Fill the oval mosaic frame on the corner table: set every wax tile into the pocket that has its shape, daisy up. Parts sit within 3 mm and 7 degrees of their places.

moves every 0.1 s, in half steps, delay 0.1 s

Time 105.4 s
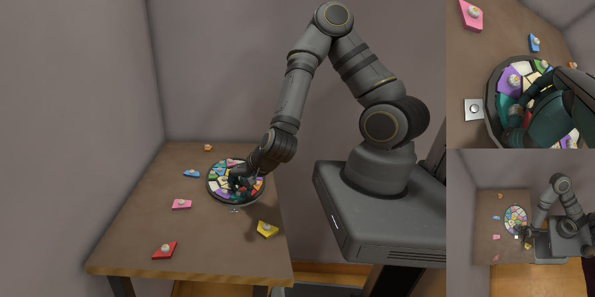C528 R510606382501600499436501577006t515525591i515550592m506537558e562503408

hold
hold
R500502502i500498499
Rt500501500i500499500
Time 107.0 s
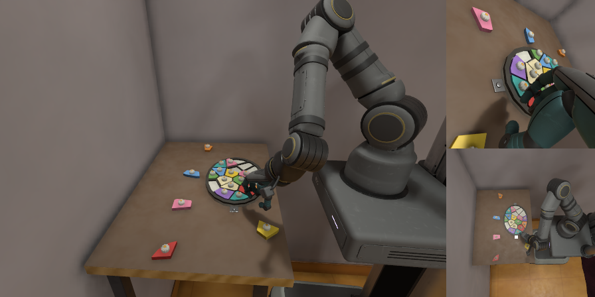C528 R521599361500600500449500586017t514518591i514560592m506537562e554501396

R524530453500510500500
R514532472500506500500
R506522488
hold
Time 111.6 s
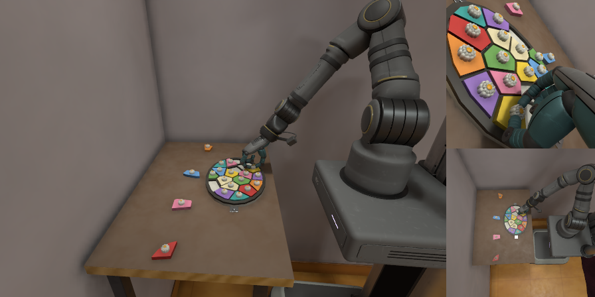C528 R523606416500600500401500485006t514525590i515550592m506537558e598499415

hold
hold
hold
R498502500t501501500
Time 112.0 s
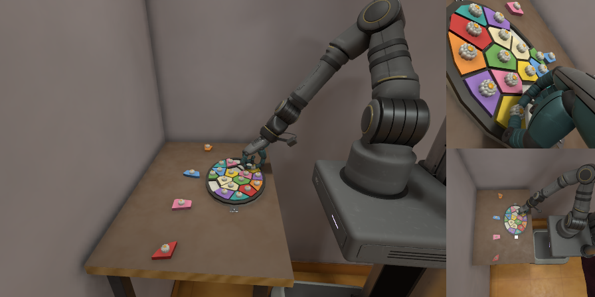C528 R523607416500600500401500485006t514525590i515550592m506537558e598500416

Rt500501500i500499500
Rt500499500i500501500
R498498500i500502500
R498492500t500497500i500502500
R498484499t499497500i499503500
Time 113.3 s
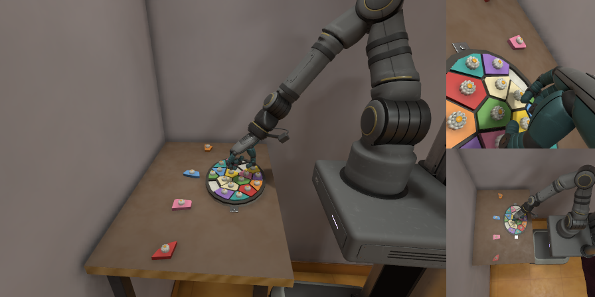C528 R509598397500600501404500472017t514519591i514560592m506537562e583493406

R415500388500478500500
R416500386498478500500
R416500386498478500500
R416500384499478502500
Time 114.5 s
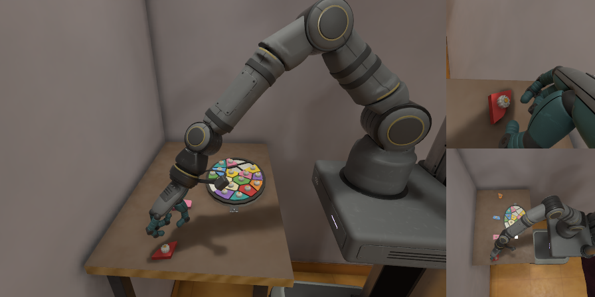C528 R469601343500600500419500441017t514519591i514560592m506537562e546503377

R491522490
R497510497498498500500
hold
hold
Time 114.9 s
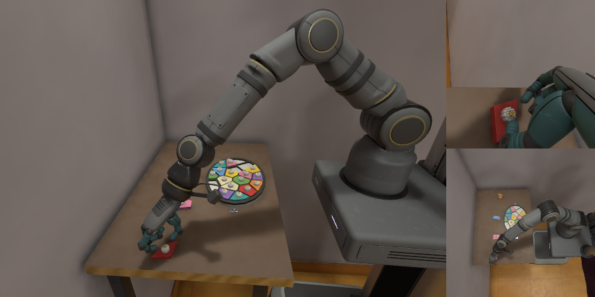C528 R466605339500600500421500439017t514519591i514560592m506537562e542507375

hold
R502514501t501505500i501495500
R502526501
R502524501i501495500
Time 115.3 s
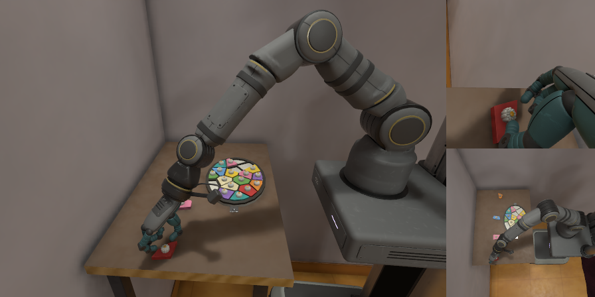C528 R466605339500600500421500439015t514519591i514559592m506537562e542508376

Ri500495500
R500502500t500502500i500495500
Ri501495500
Rt500503500i501495500
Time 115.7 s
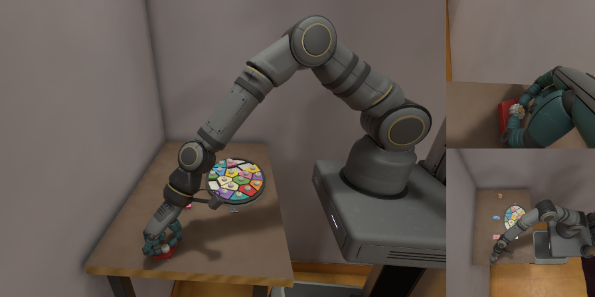C528 R466609339500600500421500439008t515524591i515552592m506537562e540509377

R500498502t500500499i500499499
R500490502t500501498i500499498m500500498
R501480504500502500500t500502498i500497498m500500497
R508466515500504500500t500503499
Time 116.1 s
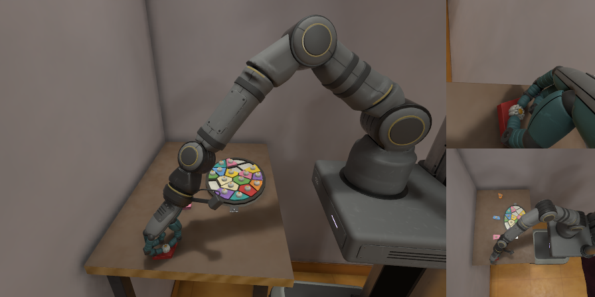C528 R466608339500600500421500439007t515524590i515551592m506537562e540509377

R516456533500510500500m500500497
R530452561500518500500
R542458585500526500500
R556474610500532500500
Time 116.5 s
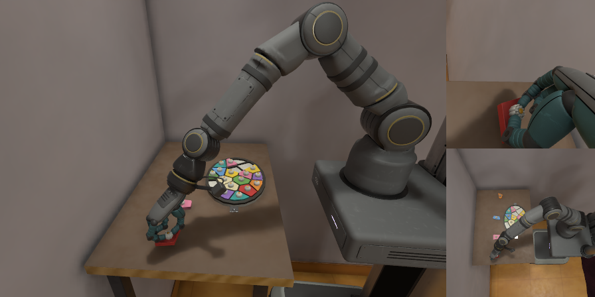C528 R470600346500600500417500445006t515525590i515550592m506537558e548501380

R564488625500536500500
R568498634500540500500
R568500636500540498500
R570500636500540498500
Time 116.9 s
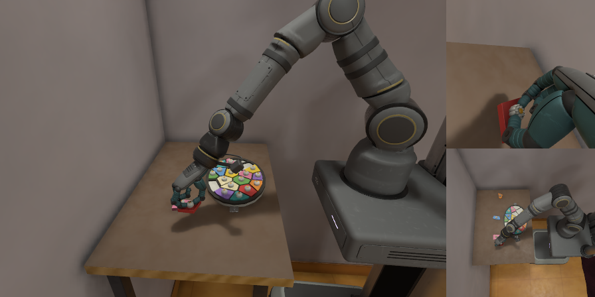C528 R481598368499600500406499465006t515525590i515550592m506537558e560495392

R570500636500540498500
R570500636500540500500
R569500638500542500500
R569500638500542500500
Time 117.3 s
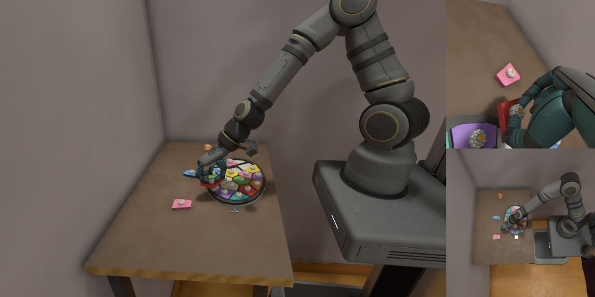C528 R493598392499600500401499490006t515525590i515550592m506537558e574493403

R568500636500542498500
R567502630501540498500
R563504623501536498500
R553508605502530500500
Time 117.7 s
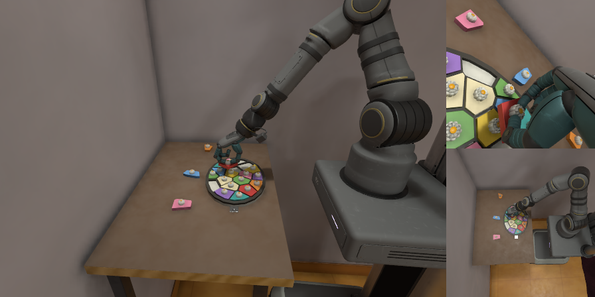C528 R505598417500600500401500515006t515525590i515550592m506537558e584493406

R542512583500524500500
R527522553500516500500
R515528531500510500500
R508522515e510520526
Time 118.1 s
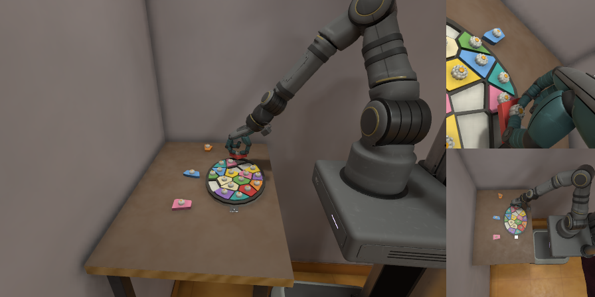C528 R512601430500600500404500529006t515525590i515550592m506537558e588496411

Re508512515
hold
R498500499
hold
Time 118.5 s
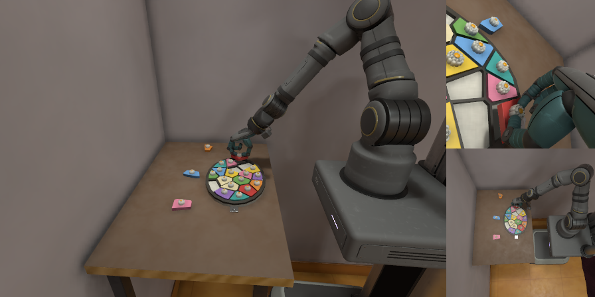C528 R513603432500600500405500530006t515525590i515550592m506537558e589497413

R498500499500502500500
R498504500500504500500
R498508499500508500500
R498512499
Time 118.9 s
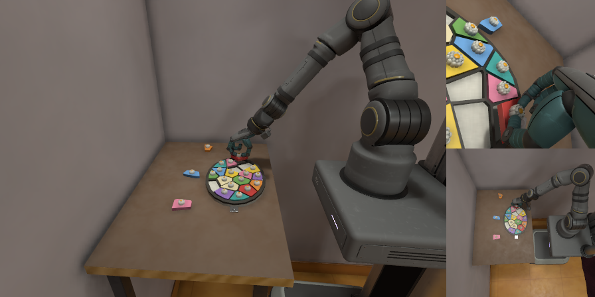C528 R513603431499600500405500531006t515525590i515550592m506537558e589497413

R498514499
R498514500
R498512500
R498508500
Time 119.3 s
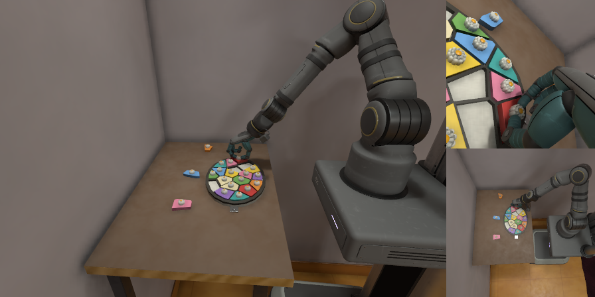C528 R513606431499600500406500534006t515525590i515550592m506537558e589500416

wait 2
R500500500
hold
Rt501501500
Rt500501500i500499500
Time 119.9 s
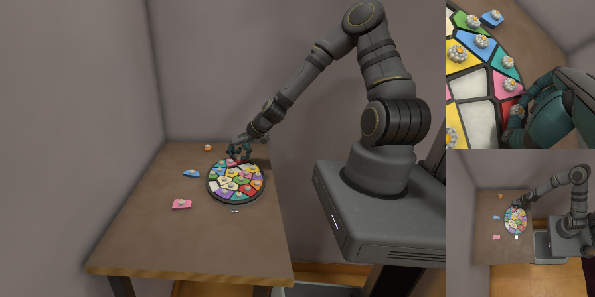C528 R513607431499600500406500534006t515525590i515550592m506537558e589501417

R500502500t500499500i500501500
hold
R498500500t500498500i500502500
R498492500t499497500i499503500
R497482503t499494500i499508500m500500501
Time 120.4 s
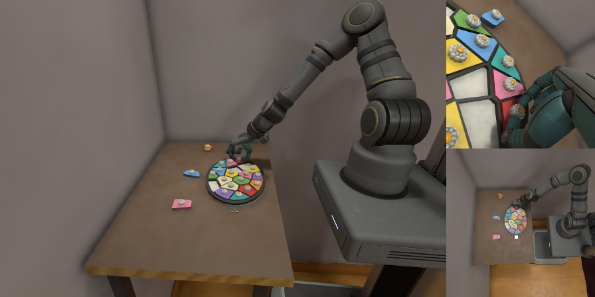C528 R513607431499600500406500534008t515524591i515552592m506537558e589501417

R490466511500502500500m500500503
R479456523500504500500t500498500
R460460542500508500500m500500503
R442470559500510500500
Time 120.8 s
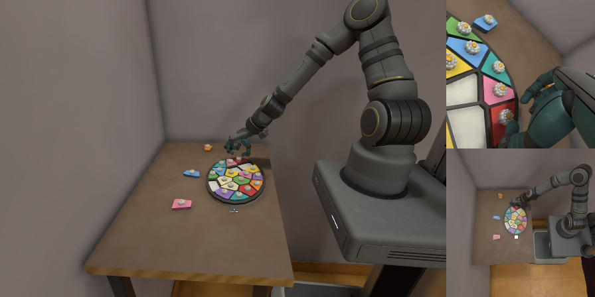C528 R511602433500600500406500535017t514518590i514559592m506537560e586496412

R425484575500512500500
R415492585502514500500
R413500586502516500500
R417506583502516500500
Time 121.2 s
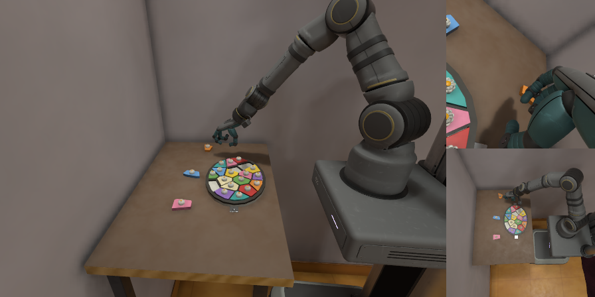C528 R497598447500600499409500542016t514519591i514560592m506537562e566499405

R430514570502514500500m500500501
R445524556502510500500
R465532537502506500500
R480534521502504500500
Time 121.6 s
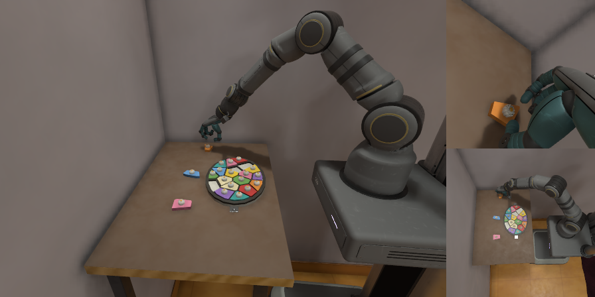C528 R486600458500600500413500549016t514519591i514560592m506537562e555506405

R492524510
hold
hold
hold
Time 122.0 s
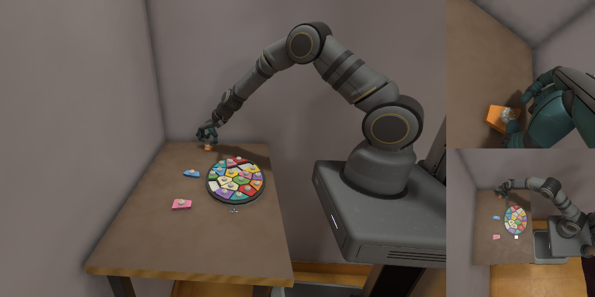C528 R483605461500600500413500550016t514519591i514560592m506537563e552510407

hold
hold
R500514500498500500500t501505500i501495500
R500528500
R500526500i500495500
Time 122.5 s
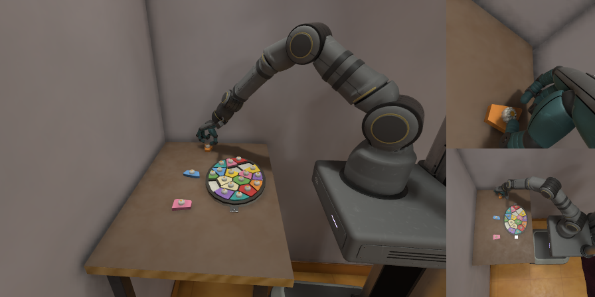C528 R483606461500600500413500550013t514521591i514558592m506537563e552511407

Ri500495500
Rt500501500i501495500
Rt500502500i501495500
Rt500503500i501495500
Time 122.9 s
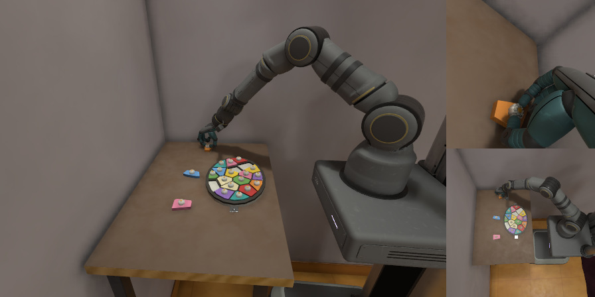C528 R483609461500600500413500550007t515524591i515551592m506537563e552512409

Rt500500499i500498499m500500499
R500492498t500500499m500500497
R501482498t500501499i500499498
R506466488500494500500t500504499i500497499m500500497
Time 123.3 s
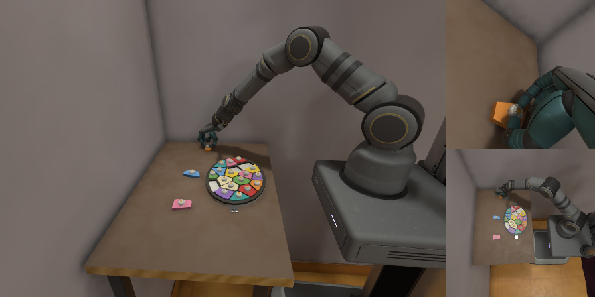C528 R483607461500600500413500550007t515524590i515550592m506537560e552512408

R515454476500486500500m500500498
R526452455500474500500
R538460436500462500500
R548474415500450500500
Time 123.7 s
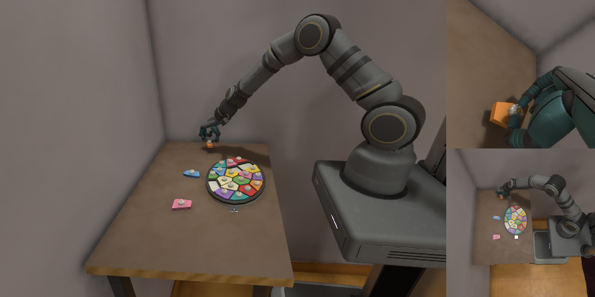C528 R486600455500600500409500541006t515525591i515550592m506537558e557506407

R554488403500442500500e574462508
R558496396498438500500e567468505
R558500394498436500500
R558500396498438500500
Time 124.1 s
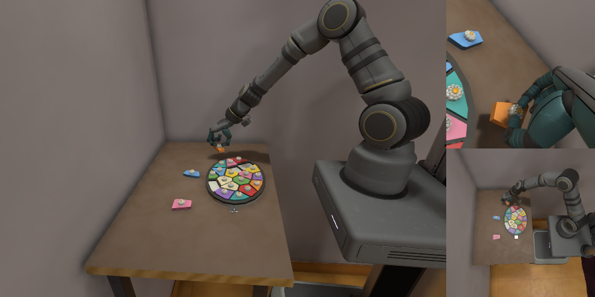C528 R496598438500600500400500507006t515525591i515550592m506537558e570499408

R556502403500442500500
R547508417498452500500
R536514434498462499500
R523524458498474499500
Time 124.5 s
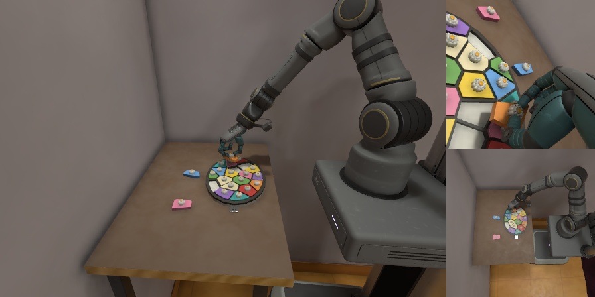C528 R506599422499600500404499474006t515525591i515550592m506537558e578495407

R513528475500484498500
R506522488500492500500
hold
hold
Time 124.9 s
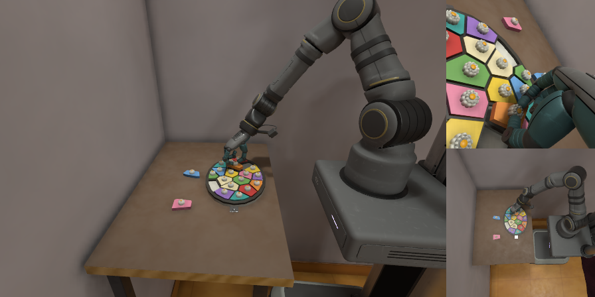C528 R508603417500600500407500464006t515525591i515550592m506537558e578496409

hold
R499502502500506498500
R499506502499512496500
R499510502499512496500
R500512500
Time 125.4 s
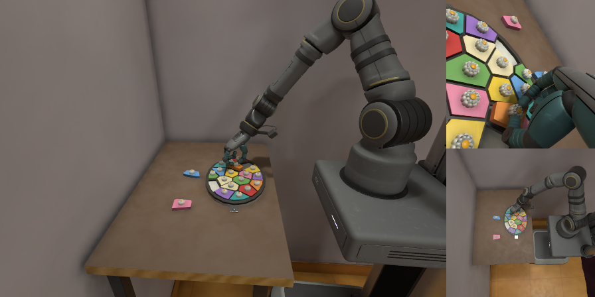C528 R508604418500600500406500467006t515525591i515550592m506537558e578496410

R500514500
R500512500
R498508500
hold
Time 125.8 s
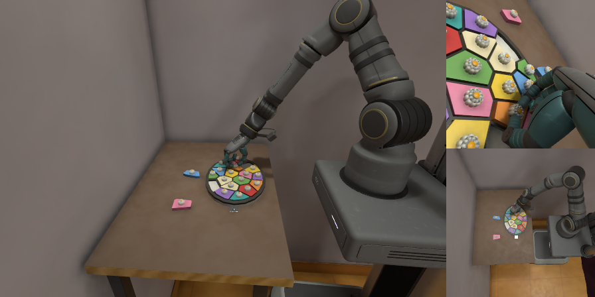C528 R508606418501600500405501470006t514525590i515550592m506537558e577498411

hold
hold
R500496500
R500490500
R500486500
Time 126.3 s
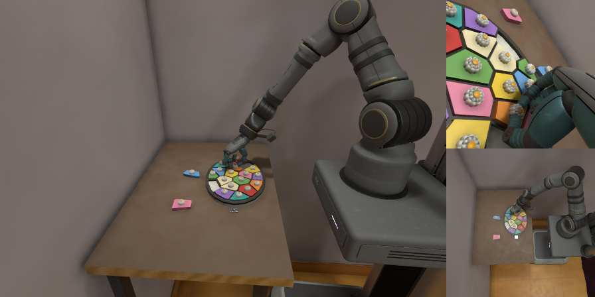C528 R508606418501600499405501470006t514525590i515550592m506537558e577497411

R498484500
hold
hold
R500498502t501502499m500500499
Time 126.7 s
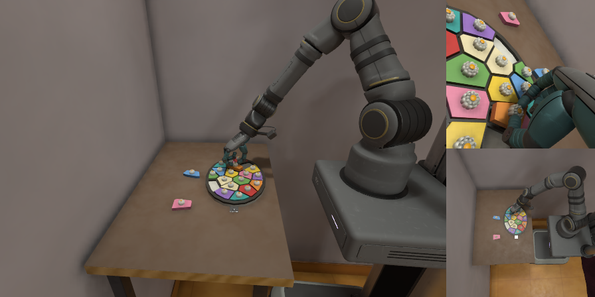C528 R508604418501600500405501470006t514525590i515550592m506537558e578496409

hold
hold
R500500500500502500500
R498502500500504500500
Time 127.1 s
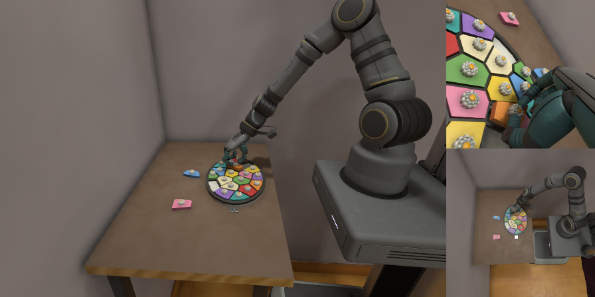C528 R508604418501600500405501470006t515525590i515550592m506537557e578496409

R498506500
R498512500
R500514500
R500512500
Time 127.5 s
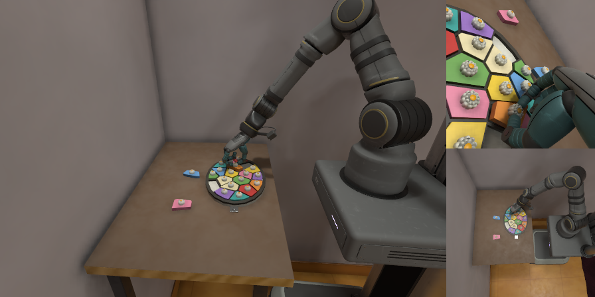C528 R508605418501600499404501472006t515525590i515550592m506537557e578497411

R500508500
hold
hold
hold
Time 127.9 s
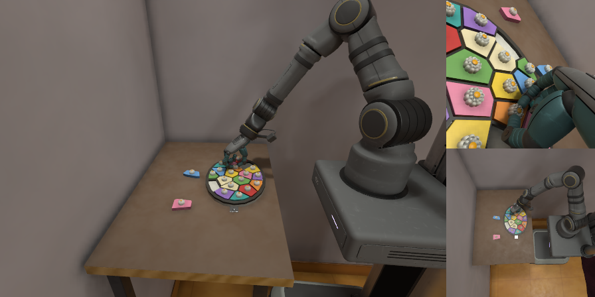C528 R508606418501600500404501472006t515525590i515550592m506537557e578498412

Rt500501500
R498502500i500499500
Rt500499500i500501500
R500500500t500499500
R500492500t500498500i500502500
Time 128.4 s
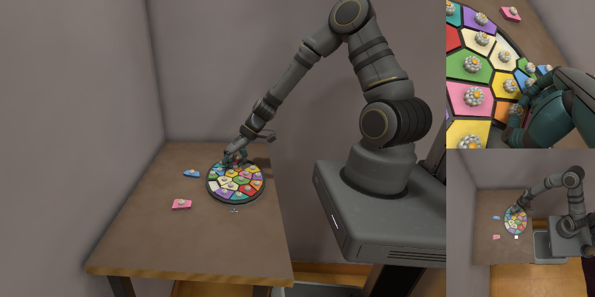C528 R508607418501600500404501472007t515524591i515552592m506537557e578498412

R498482500t500497500i500503500
R488466501t499494500i499507500m500500501
R473454500i499507499m500500503
R450460497t499498500m500500504
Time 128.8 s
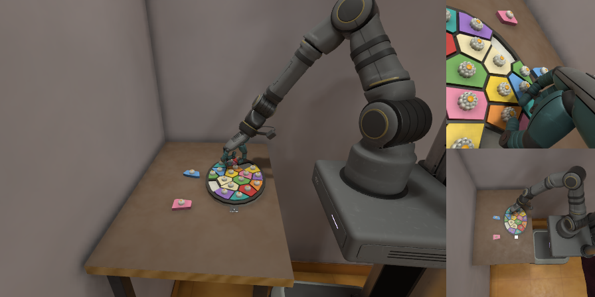C528 R507601418501600500404501472015t514519591i514557592m506537558e577495408

R429474494500498500500
R408488493500498502500
R397496489m499500501
R394502487500498502500
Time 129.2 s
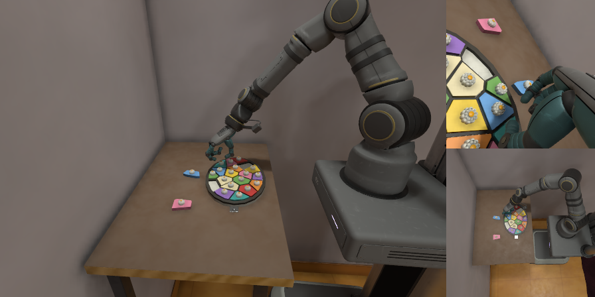C528 R492598416501600500404501471016t514519591i514560591m506537561e568498406

R399506489
R414516491
R431524493
R454530496
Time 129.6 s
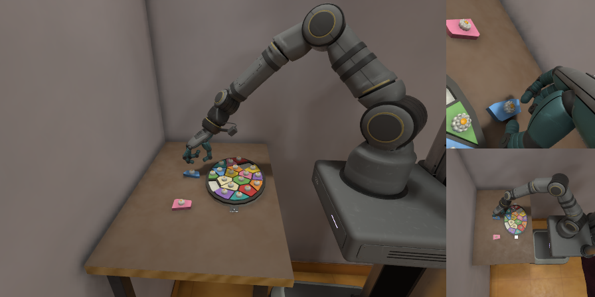C528 R477600415501600499405501470016t514519591i514560591m505537562e559503406

R473530498502500501500
R490522500
R498510500500498502500
R500502500
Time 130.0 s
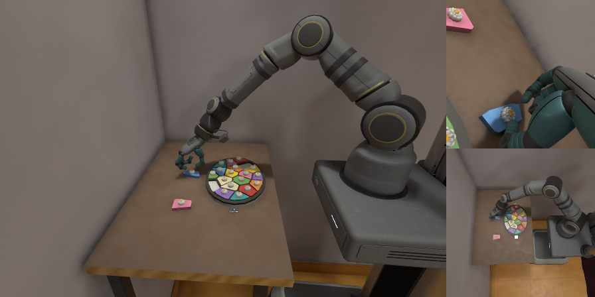C528 R472605414500600500405500470016t514519591i514560591m505537562e554508407

hold
hold
R500514500t500503500i500497500
R501526498t501505500i501495500
R501524498
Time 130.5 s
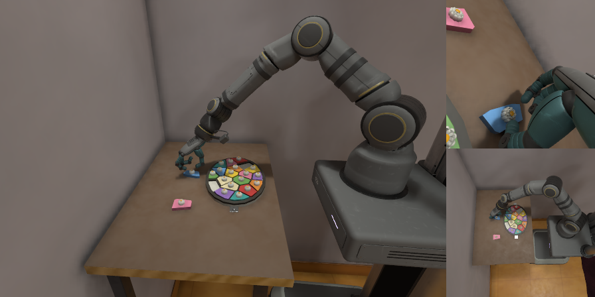C528 R472605414500600500405500469016t514519591i514559591m505537562e554509407

Rt500503500i500495500
R500502500t500502500i500495500
Ri501495500
Rt500502500i501495500
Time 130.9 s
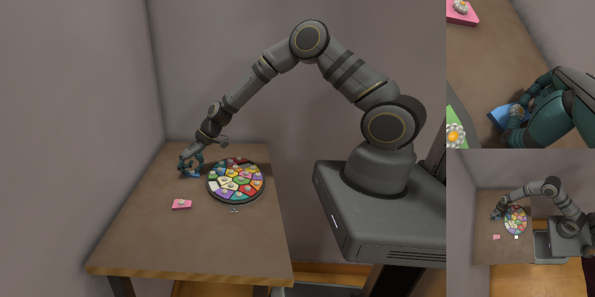C528 R472609414500600500405500469008t515524591i515553592m505536562e553511409

Rt500499499i500499499
R500492500t500501499i500499499m500500499
R500482500500502500500m500500498
R505466495500508500500t500503499i500497499m501500497
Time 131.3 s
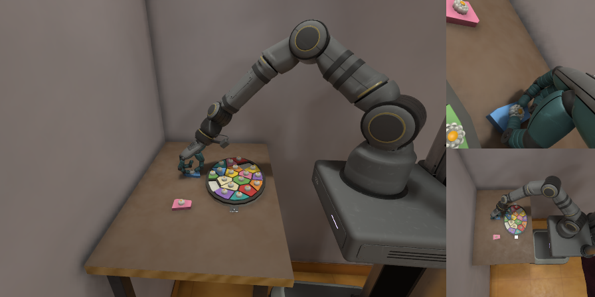C528 R472608414500600500405500469007t514524590i515551591m505537561e554510408

R510454489500516500500
R520452481500530500500m500500498
R529458475500544500500
R537474467500556500500m500500499
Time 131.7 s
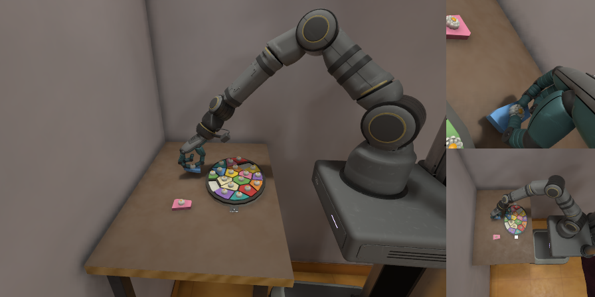C528 R474601412500600500402500478006t514525590i515551591m506537559e556504404

R542488461500564500500
R546498459500568498500
R546500459500568498500
R544500459500566500500e501474397
